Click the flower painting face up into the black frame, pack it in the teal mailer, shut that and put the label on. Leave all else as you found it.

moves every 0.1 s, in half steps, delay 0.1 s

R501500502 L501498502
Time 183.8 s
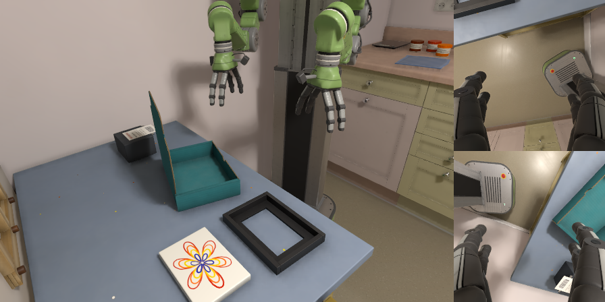C530 R491586499503600495453496412126t518426647i518574647m482574647r482426647e512553570 L557588445494600494463503593126t518574647i518426647m482426647r482574647e593556512

Lt500502499i500498499m500498499r500502499
Lt500510495i500490495m500490495r500510495
R501498502 L501500502t500519488i500480489m500480489r500520489
Lt500522483i500476484m500476484r500524484
Lt500517485i500481486m500481486r500519486
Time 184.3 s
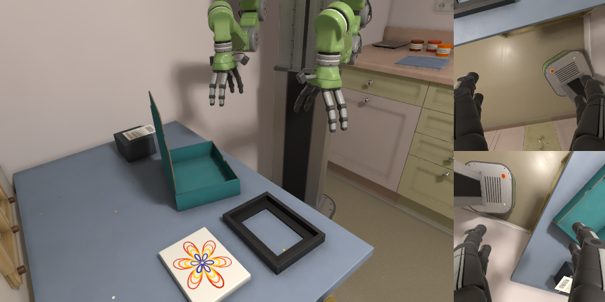C530 R491586499503600495453497412126t518426647i518574647m482574647r482426647e512553569 L557588445494600494463503593126t518588638i518412640m482412640r482588640e593556512

hold
Li500495496m500495496r500505496
Lt500502499
hold
R501504502 L501504502
R501518502e500520500 L501518502e500520500
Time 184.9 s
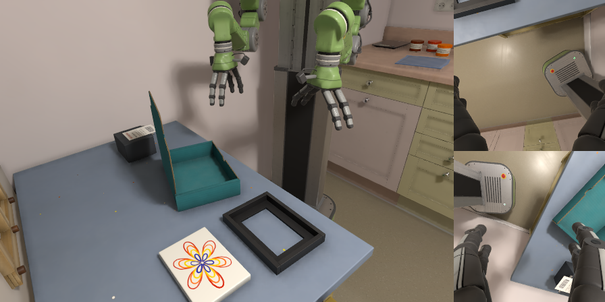C530 R491586499503600495453497412126t518426647i518574647m482574647r482426647e512553569 L557588445494600494463503593126t518601627i518398629m482398629r482602629e593556512

R501534502e500536500 L501534502e500536500
R501542502e500542500 L501542502e500542500
R501534502e500536500 L501534502e500536500
R501518502e500522500 L501520502e500522500
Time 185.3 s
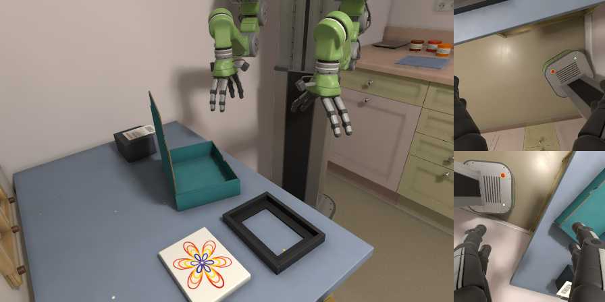C530 R491592499503600495453497412126t518426647i518574647m482574647r482426647e512559570 L557594445494600494463503593126t518601627i518398629m482398629r482602629e593562512

Re500510500
hold
hold
R484510499501486515500t500504500i500496500m500496500r500504500 L487502493492514489500t500496503i500505503m500505503r500495503
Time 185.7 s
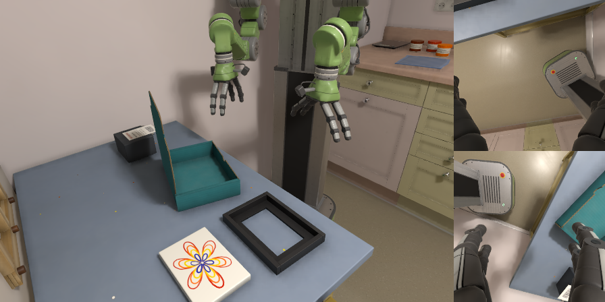C530 R491595499503600495453497412126t518426647i518574647m482574647r482426647e512562569 L557597445494600494463503593126t518601627i518398629m482398629r482602629e593565512

R467520497504472529500t500509500i500491500m500491500r500509500 L475506482483530477500t500490509i500511507m500511507r500489507
R452526494506460542500t500512500i500489500m500489500r500511500 L466508475476542467500t500488510i500513509m500513509r500487509
R442524492510452549500t500510500i500489500m500489500r500511500e503518510 L465508468472550463500t500489509i500513508m500513508r500487508
R433520492514444556500t500507500i500489500m500489500r500511500e505514513 L467506463468558456500t500488509i500510507m500510507r500490507
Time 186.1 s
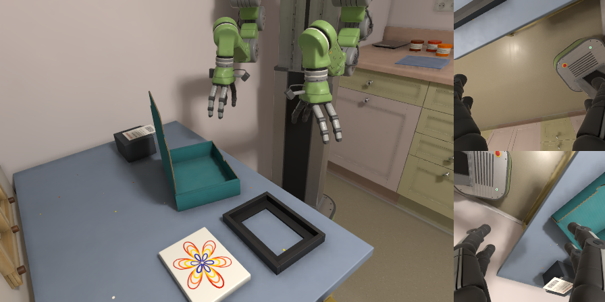C530 R486597498490599496465493407118t518433647i518567647m482567647r482433647e512564569 L554597442503599487477513596126t518595633i518405633m482405633r482595633e590565510

R428512492518438561500t500505500i500489500m500489500r500511500 L473502458466562452500t500494504i500507505m500507505r500493505
R426502487522436563500t500505500i500489500m500489500r500511500 L476498454466566448500t500495503i500505503m500505503r500495503e487506505
R428496483525436566500t500506500i500489500m500489500r500511500 L479496450467566445500t500496501i500507503m500507503r500493503
R433494481530436566500t500507500i500489500m500489500r500511500 L480496449469568442500t500488505i500518507m500518507r500482507
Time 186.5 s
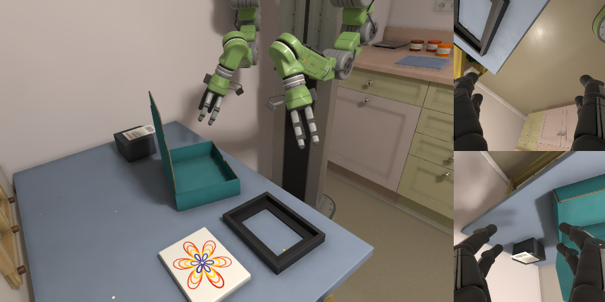C530 R469601495449586493514500401092t518444647i518552647m482552647r482448647e513567573 L547598432526586456533535588126t518583642i518417642m482417642r482583642e586567508

R441494477532436565500t500508500i500496500m500496500r500504500 L483498450471566441500t500500499i500501501m500501501r500499501
R454490468532436567500t500509500i500496500m500496500r500504500 L479496450470566439500t500492504i500512505m500512505r500488505
R467486459532438567500t500509500i500497500m500497500r500503500 L474494450470566439500t500505498i500492497m500492497r500508497
R484488448534438566500t500501500i500493499m500493499r500507499 L471494454471564436500
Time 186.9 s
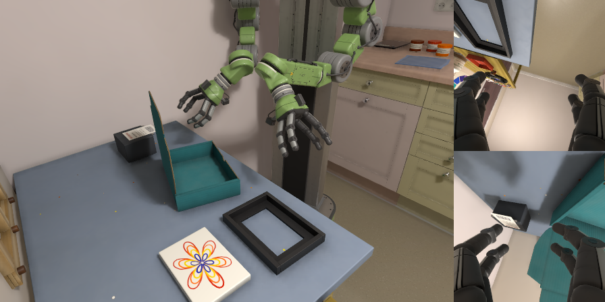C530 R455599489422558479548535420074t518453647i518543647m482543647r482457647e514572578 L543597420530562427581524554126t518577644i518426646m482426646r482574646e586570510

R496492441537438566500t500512498i500476495m500476495r500524495 L467494459472562433500
R507496435537438566500t500503500i500500499m500500499r500500499 L455496465472562433500
R515498429539438566500t500501500i500506501m500506501r500494501 L444496471471562436500e516510510
R519500420540438563500 L444498471472562433500e514506509
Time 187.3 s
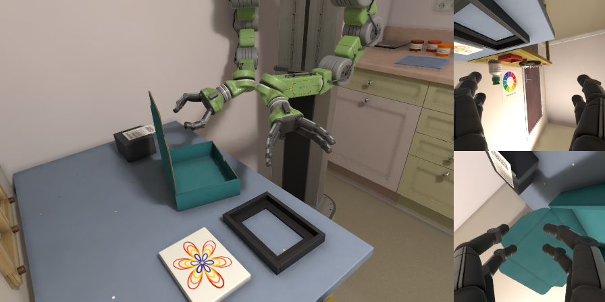C530 R453596478415531457551571451051t518462646i518529645m482529645r482471645e514575582 L536595411518538409598491516126t518580643i518420643m482420643r482580644e588574512

R523500414539436561500 L448498470471560432500e512504505
R521498410537436562500 L448502470471558432500
R516500415534434561500 L448504470469560433500
R511508422528432558500 L450500470467560436500
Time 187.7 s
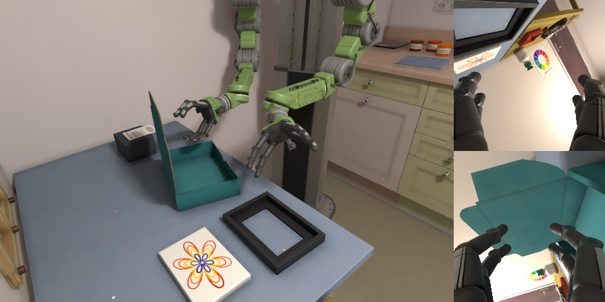C530 R457595460431512428525597492063t518460647i518539647m482539647r482461647e514577579 L523594404490517402582445482126t518580643i518420643m482420643r482580643e590575513

R510516432525430552500 L459494469463562438500
R511522452524430551500 L477496469462562441500
R510522477522430551500 L497502472460562442500
R514520509524428555500 L513516482460562442500
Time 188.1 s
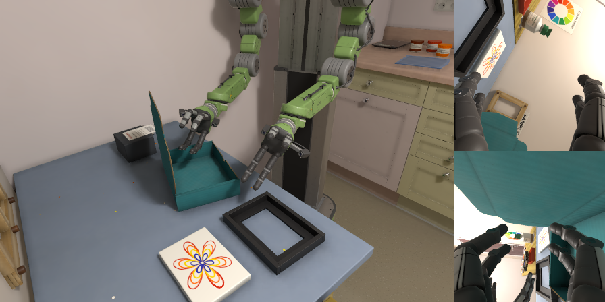C530 R462598442473508404477596514064t518460647i518539647m482539647r482461647e512579570 L511594397450507413531408475126t518580643i518420643m482420643r482580643e590575510

R518516534526428559500 L523526488462562441500
R524514546530430561500 L529528487460560442500
R529512550530430561500 L530520484458560441500
R529510550531430560500 L526516484454560443500
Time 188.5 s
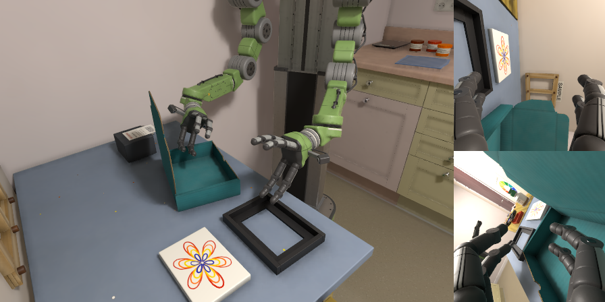C530 R467602446516523404434575507064t518460647i518539647m482539647r482460647e507579565 L513599395422515439482402499126t518580643i518420643m482420643r482580643e590577504

R527508551531430560500 L525516487455560444500
R530504545533430559500 L526516489457562444500
R537502541533430559500 L528516488458562441500
R537500537535432558500 L526516489459562443500
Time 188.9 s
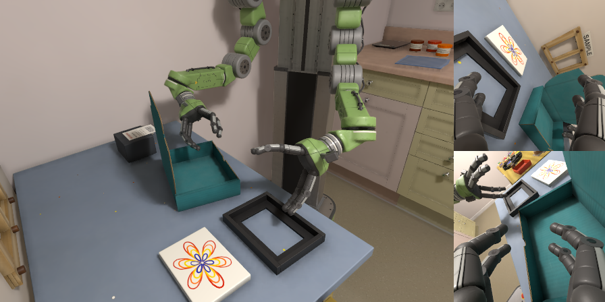C530 R474606457541554427411542481064t518460647i518540647m482540647r482460647e501575559 L518603393412535468454422543126t518580643i518420643m482420643r482580643e589574488

R539502532538432559500 L523516492460564444500
R549504520541434557500 L526512489461566443500
R569508507541434557500 L532510483462564441500
R597506492541436557500 L532510483464564440500
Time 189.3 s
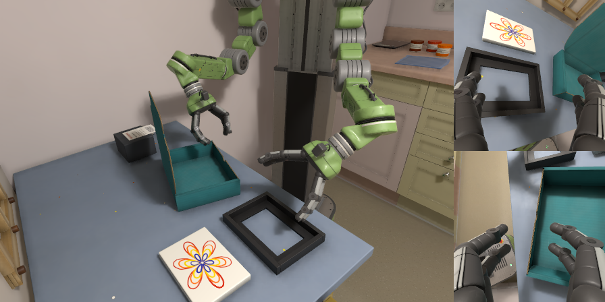C530 R482608464538586465417514445064t518460647i518540647m482540647r482460647e499569550 L523608391423563492459460582126t518580643i518420643m482420643r482580643e586566471

R621504482536440556500 L529510487467566441500
R627500479526452545500 L528506488471566441500
R618500484516464535500 L525502487474566441500
R603500489508476525500 L521500489477560447500
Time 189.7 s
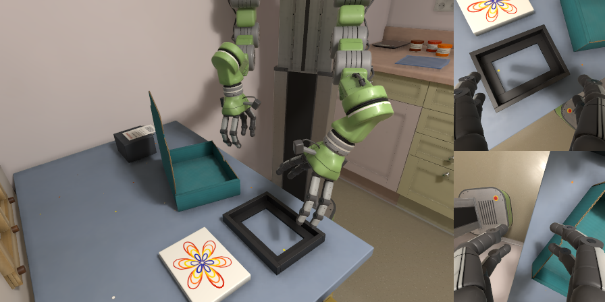C530 R501610462511599496441504420064t518460647i518540647m482540647r482460647e509563538 L530611388450587503488490599126t518580643i518420643m482420643r482580643e579556460

R586502496505482518500 L519498493481554451500
R549500499502490508500 L516498496487546457500
R517498502 L512496496490538464500
Re499512494 L506498499493522479500e481488494
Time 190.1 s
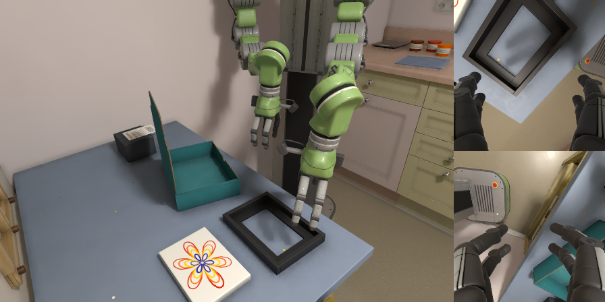C530 R521610460493600503455500411064t518460647i518540647m482540647r482460647e517561534 L536611385490599502532501595126t518580643i518420643m482420643r482580643e571550456

Re498510496 Le490502498
hold
R501498502
L502498504500500500500 B500501499
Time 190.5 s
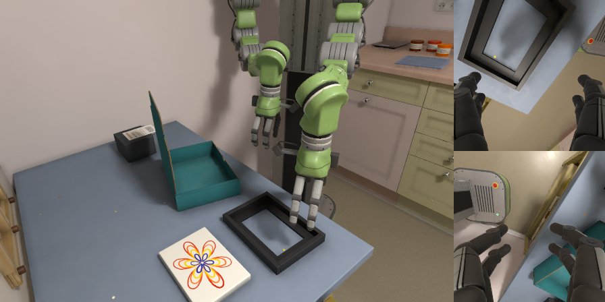C530 R521610460494600503455500411064t518460647i518540647m482540647r482460647e517562534 L537612384500600500542500591126t518580643i518420643m482420643r482580643e568550455

B503506493
L499498503 B507515482
B513526468
B518536456
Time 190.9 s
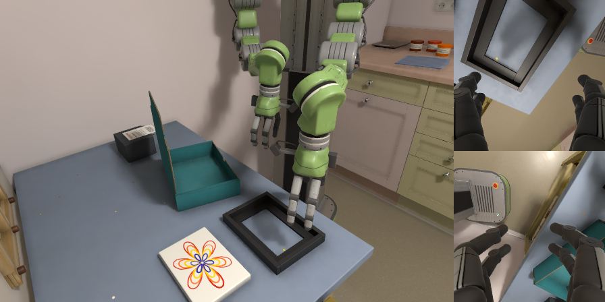C530 R520610460494600503453500412064t518460647i518540647m482540647r482460647e518562533 L535611383500600500544500590126t518580643i518420643m482420643r482580643e567550453

B523544445
B527551437
L502500499 B529555432
B530556430
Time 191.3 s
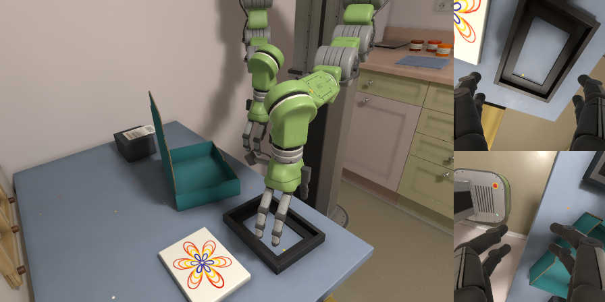C530 R515610451494600504443500418064t518460647i518540647m482540647r482460647e523562523 L520611374500600500555500584126t518580643i518420643m482420643r482580643e560549436

B530555430
B529553433
B526548439
B521541448
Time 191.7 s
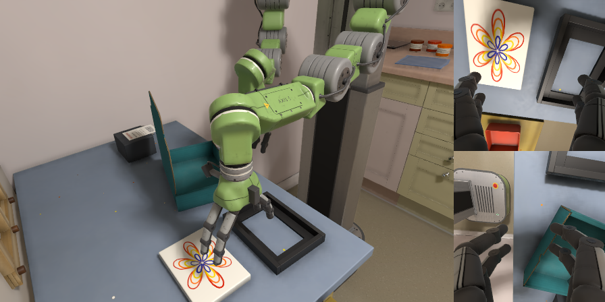C530 R505610438495600505426500433064t518460647i518540647m482540647r482460647e528562509 L492612361500600500572500570126t518580643i518420643m482420643r482580643e547549416

B516533459
B511523471
B506512485
hold
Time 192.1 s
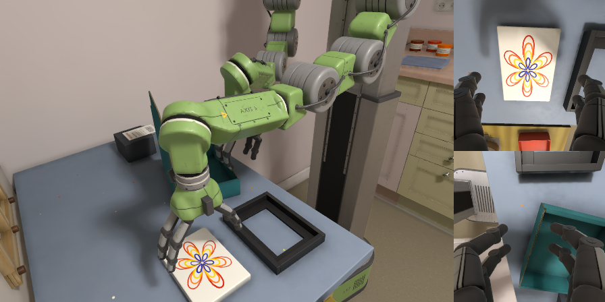C530 R498610432496600506418500442064t518460647i518540647m482540647r482460647e529563500 L476612357500600500580500561126t518580643i518420643m482420643r482580643e537550406

hold
hold
hold
hold
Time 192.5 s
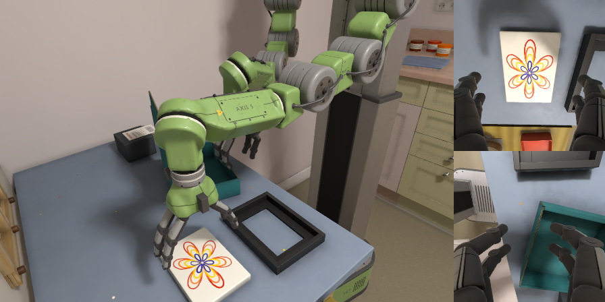C530 R497610433496600505417500444064t518460647i518540647m482540647r482460647e529562499 L474611359500600500580500559126t518580643i518420643m482420643r482580643e536550405

hold
hold
hold
hold
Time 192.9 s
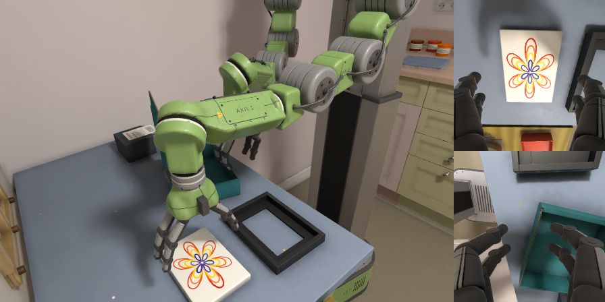C530 R497610432496600506417500443064t518460647i518540647m482540647r482460647e529562499 L474612357500600500580500559126t518580643i518420643m482420643r482580643e536550405

hold
L503520505t500499501i500501501m500501501r500499501
L502544508
L502552508i500501500m500501500r500499500
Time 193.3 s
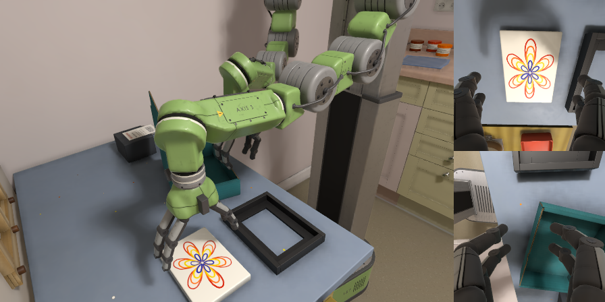C530 R497610433496600506417500444064t518460647i518540647m482540647r482460647e529562499 L474612358500600500580500559126t518580643i518420643m482420643r482580643e536550405

L501544506
L503540505
L503536505
L502534504
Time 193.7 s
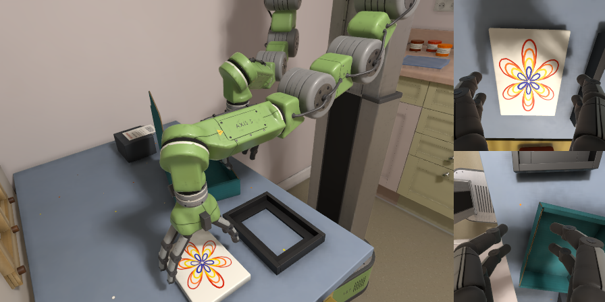C530 R497610432496600506417500444064t518460647i518540647m482540647r482460647e529562499 L475622359500600500580499559126t518579644i518421644m482421644r482579644e536553406

L501530502
L501518502
L501504502
L502498504
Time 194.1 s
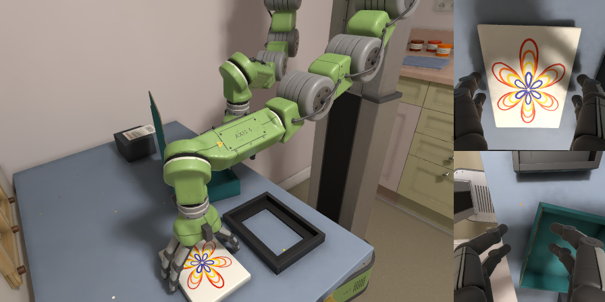C530 R497610432496600506417500443064t518460647i518540647m482540647r482460647e529562499 L475630359500600500580500559126t518579644i518421643m482421643r482579643e535555405

hold
hold
hold
L502496504
L503496505
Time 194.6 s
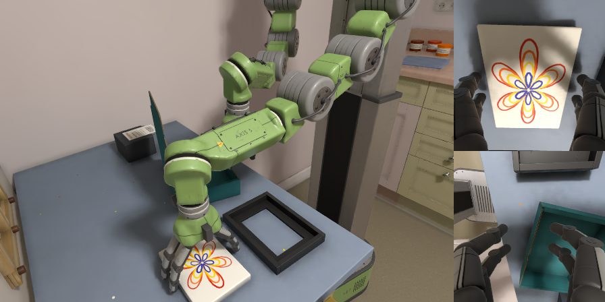C530 R497610432496600506417500444064t518460647i518540647m482540647r482460647e529562499 L475630359500600500580500559126t518579644i518421643m482421643r482579643e536555405

L503496505
hold
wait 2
Lt500495502i500504502m500504502r500496502
Lt500490503i500509503m500509503r500491503
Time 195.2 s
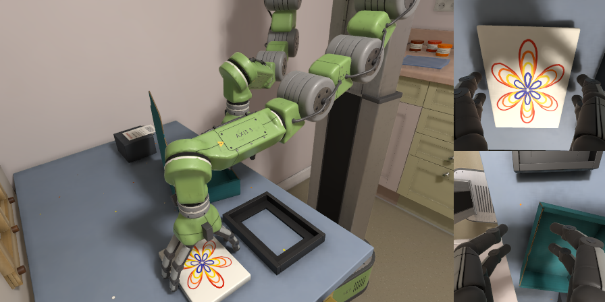C530 R497610432496600506417500444064t518460647i518540647m482540647r482460647e529562499 L475629359500600500580500559126t518579644i518421643m482421643r482579643e536555406

Lt500489502i500510503m500510503r500490503
Li500509502m500509502r500491502
Lt500497500i500507501m500507501r500493501
Lt500508498i500504501m500504501r500497501
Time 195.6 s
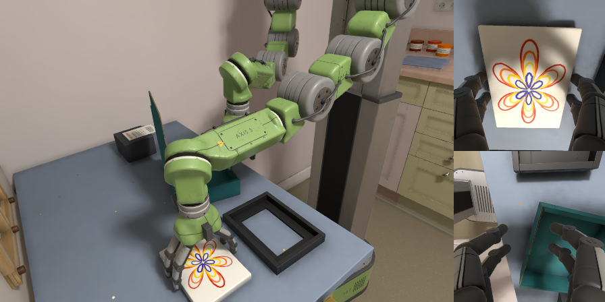C530 R497610432496600506417500444064t518460647i518540647m482540647r482460647e529562499 L475630359500600500580500559124t518569646i518429646m482429646r482570646e536555406

Lt500501501i500512503m500512503r500488503
Lt500494503i500521505m500521505r500478505
Lt500489504i500525505m500525505r500473505
hold
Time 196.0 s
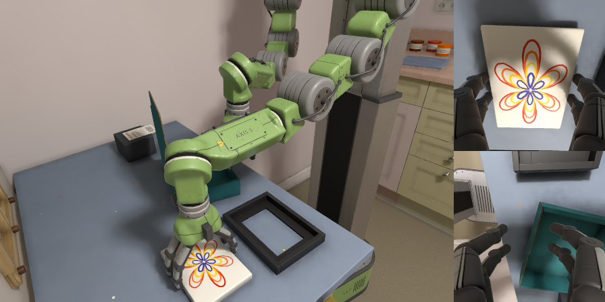C530 R497610432496600506417500443064t518460647i518540647m482540647r482460647e529562499 L475629359500600500580500559123t518572646i518433647m482433647r482571646e536555406

Li500522504m500522504
L502498504t500490503i500521503
hold
L502488504
L502464504
L505446504
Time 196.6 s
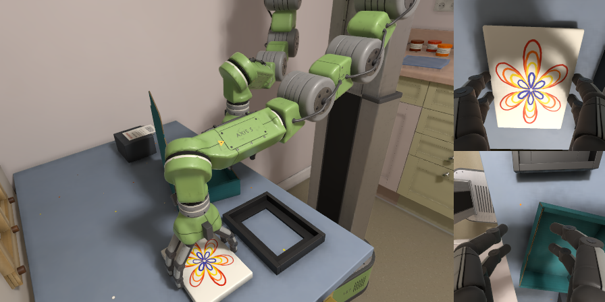C530 R497610432496600506417500444064t518460647i518540647m482540647r482460647e529562499 L475628359500600500580500559122t518572647i518434648m482434648r482571646e536555406

L511440508
L528450519
L554466535500502500500
L577484548
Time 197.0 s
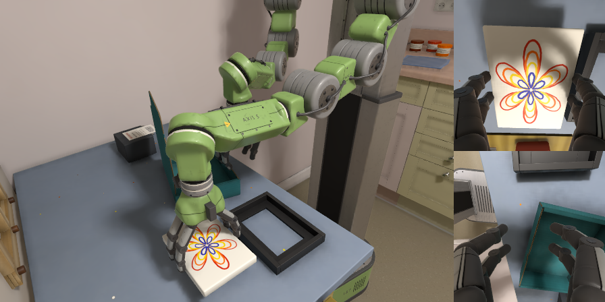C530 R497610432496600506417500444064t518460647i518540647m482540647r482460647e529562499 L478617361500600500581500559122t518572647i518434648m482434648r482571646e539555408

L592494556e576552551
L597498560501502497500
L599502561
L596502558
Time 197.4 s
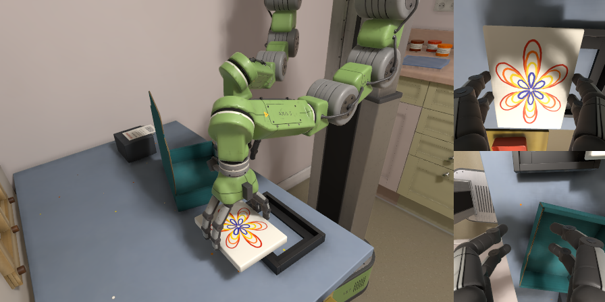C530 R497610432496600506417500444064t518460647i518540647m482540647r482460647e529562499 L497616373499600499582501558122t518572647i518434648m482434648r482571646e555565419

L593502557
L577506548502502499500
L550516530
L524520515m500521503r500471505
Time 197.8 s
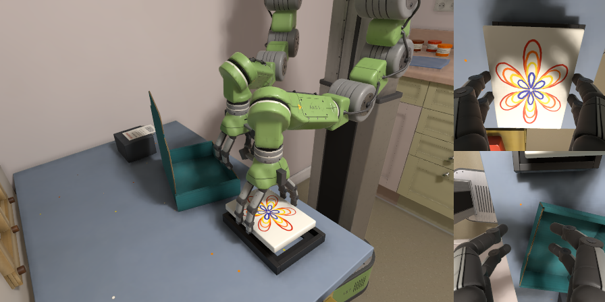C530 R497610433496600506417500444064t518460647i518540647m482540647r482460647e529562499 L512617383499600499582501557122t518572647i518434648m482434648r482571646e571569431

hold
L502504504
hold
L502498504
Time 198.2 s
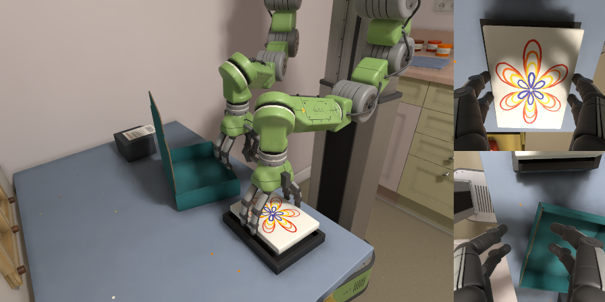C530 R497610432496600506417500444064t518460647i518540647m482540647r482460647e529562499 L515620384500600500582500557122t518572647i518434648m482434648r482571646e574571433

L499500503502500499500
L496508502506498503500
L495514503507498505500
L496514502507498505500
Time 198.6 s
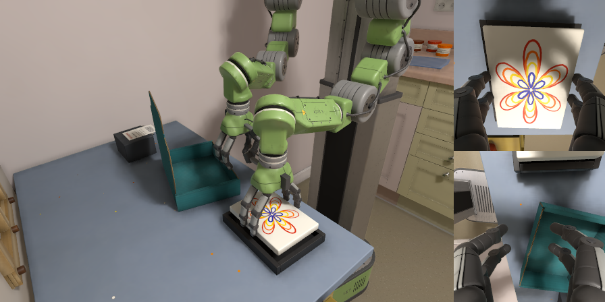C530 R497610433496600506418500443064t518460647i518540647m482540647r482460647e529562499 L515621384498600503582500558122t518572647i518434648m482434648r482571646e573571432

L500510500505500504500
L505506497
L509502495
L508498494
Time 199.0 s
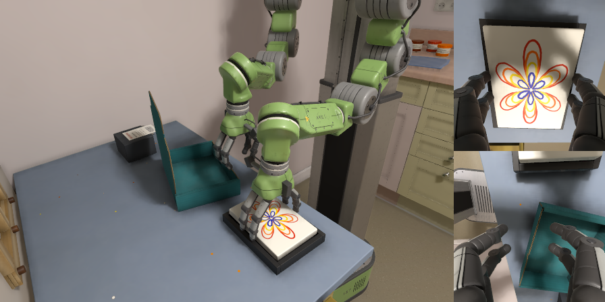C530 R497610432496600506417500444064t518460647i518540647m482540647r482460647e529562499 L514623384496600506582500558122t518572647i518434648m482434648r482571646e574572432

L504500495497500499500
L500502500494500497500
L498504505493500495500i500520503m500520503r500470505
L497504508493500495500
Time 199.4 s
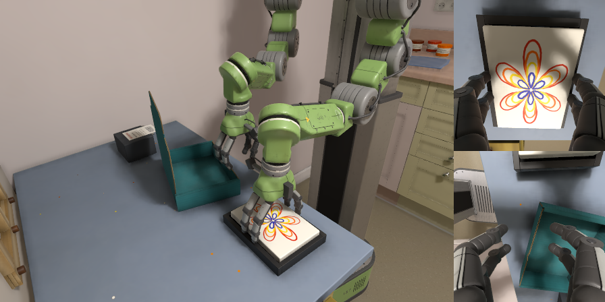C530 R497610432496600506417500444064t518460647i518540647m482540647r482460647e529562499 L515624383498600503582500558122t518572647i518434648m482434648r482571646e574572432

L497504508494500497500t500495501i500511502m500511502r500483504
Lt500499500i500501500m500501500r500499500
Lt500501500i500499500m500499500r500501500
Lt500502500r500502500
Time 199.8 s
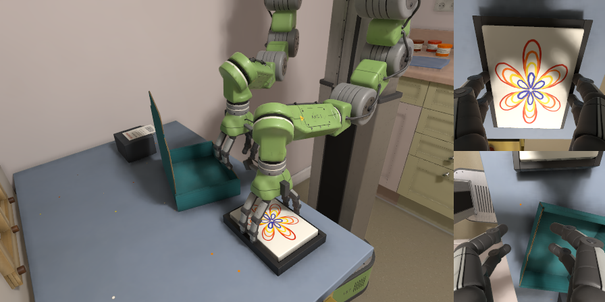C530 R497610433496600506417500443064t518460647i518540647m482540647r482460647e529562499 L515625384500600500582500558124t518573646i518433647m482432647r482572645e574573433

Lt500502501i500499501m500499501r500502501
Lt500503500i500498501m500498501r500502501
Li500496500m500496500r500503499
Lr500502499
Li500498500m500498500
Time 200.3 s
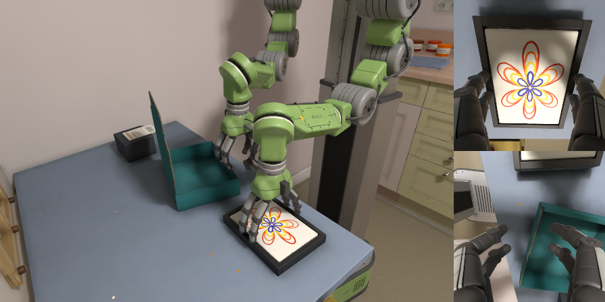C530 R497610433496600506417500444064t518460647i518540647m482540647r482460647e529562499 L515625384500600500582500558126t518577646i518429648m482429648r482576645e574573433

hold
hold
Li500501500m500501500
hold
L501500502
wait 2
L505496502t500495500i500501499m500501499r500499501
L507490501499502498500t500489500i500506499m500506499r500493501
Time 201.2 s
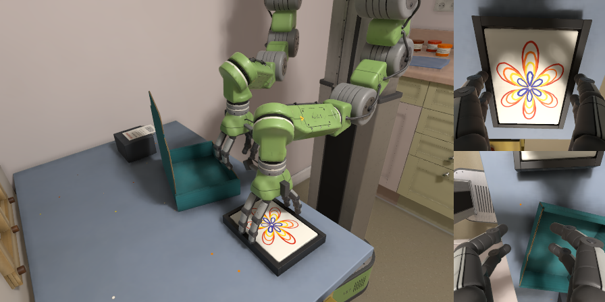C530 R497610433496600506417500444064t518460647i518540647m482540647r482460647e529562499 L515625383500600500582500558126t518577646i518428647m482428647r482577645e574573433

Lt500487500i500510499m500511499r500488501
Lt500489500i500511500m500511500r500489501
Lt500492500i500510500m500510500r500489500
Lt500494500i500505500m500505500r500494500
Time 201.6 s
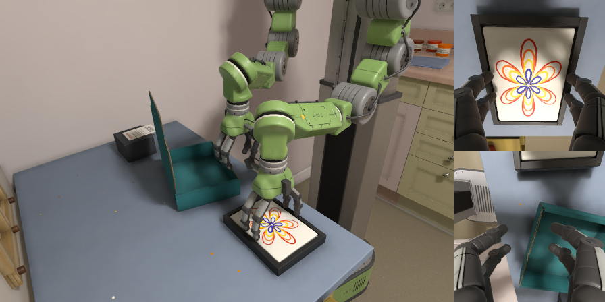C530 R497610432496600506417500444064t518460647i518540647m482540647r482460647e529562499 L516624383500600500582500557112t518564646i518437647m482437647r482567646e574572433

Lt500495500i500504500m500503500r500495500
Lt500500501i500501500
L501506502t500496501i500516500m500516500r500483501
L501516502t500502500i500501500m500501500r500497500
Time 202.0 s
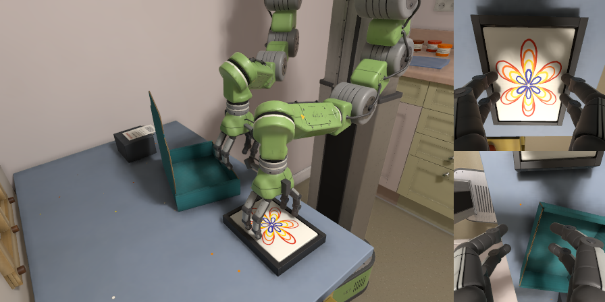C530 R497610432496600506417500444064t518460647i518540647m482540647r482460647e529562499 L516624383501600500582500557096t518557647i518444647m482444647r482559646e574572433

L502520504t500496500i500505501m500505501r500493501
L504524503t500500499i500493500m500493500r500503500
L504530503502500499500i500492500m500492500r500504500
L504536503i500491499m500491499r500504500
